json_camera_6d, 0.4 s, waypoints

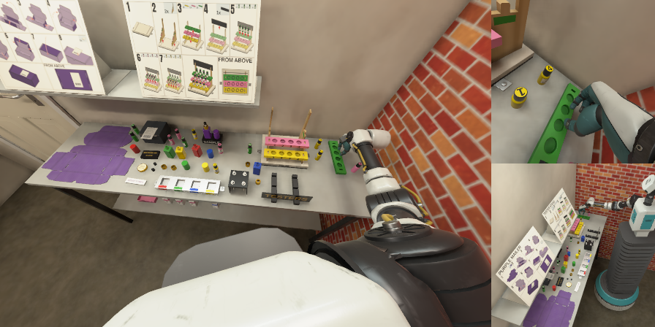R 489 -66 842, 1 57 82, 9 -82 57, 12, tips 15 28 125, 15 65 126, 7 43 74, -10 40 66, -22 39 60. Base. Head -14 55. Camera 711, 0 -57 -82
{"arm": {"position": [0.489, -0.066, 0.842], "rotation": [-0.996, -0.073, 0.057, 0.093, -0.816, 0.570], "gripper": 0.012, "thumb": [0.015, 0.028, 0.125], "index": [0.015, 0.065, 0.126], "middle": [0.007, 0.043, 0.074], "ring": [-0.010, 0.040, 0.066], "little": [-0.022, 0.039, 0.060]}, "base": [0.000, 0.000, 0.000], "head": [-0.245, 0.961]}

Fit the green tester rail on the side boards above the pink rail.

{"arm": {"position": [0.488, -0.046, 0.870], "rotation": [-0.995, -0.077, 0.059, 0.096, -0.818, 0.567], "gripper": 0.012, "thumb": [0.015, 0.028, 0.125], "index": [0.015, 0.066, 0.126], "middle": [0.007, 0.043, 0.074], "ring": [-0.010, 0.040, 0.066], "little": [-0.021, 0.039, 0.060]}, "base": [0.000, 0.000, 0.000], "head": [-0.245, 0.961]}
